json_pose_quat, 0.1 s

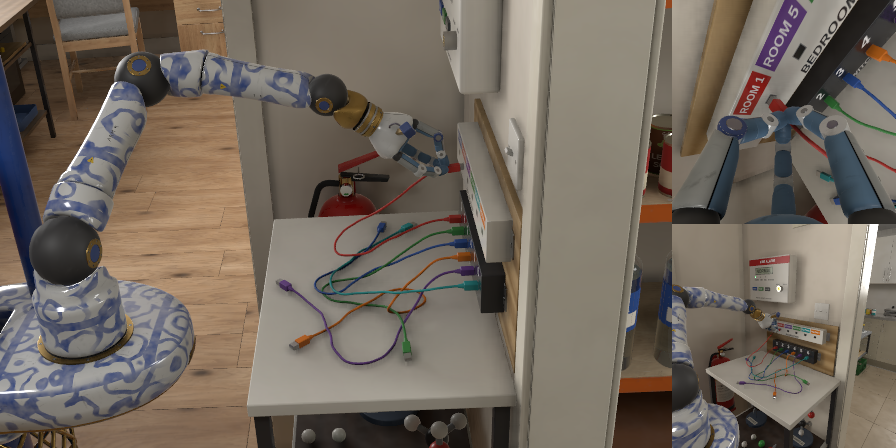R 688 263 1073, 81 1 -59, -59 -2 -81, 0, tips 0 -4 143, 8 3 146, -8 3 146. Base. Camera 553 -1217 1763, -4 88 -48, 100 1 -6
{"arm": {"position": [0.688, 0.263, 1.073], "rotation": [0.322, -0.638, 0.622, -0.322], "gripper": 0.000, "thumb": [0.000, -0.004, 0.143], "index": [0.008, 0.003, 0.146], "middle": [-0.008, 0.003, 0.146]}, "base": [0.000, 0.000, 0.000]}

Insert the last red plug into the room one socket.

{"arm": {"position": [0.697, 0.263, 1.074], "rotation": [0.321, -0.638, 0.622, -0.321], "thumb": [0.000, 0.001, 0.141], "index": [-0.007, -0.004, 0.137], "middle": [0.007, -0.004, 0.137]}}
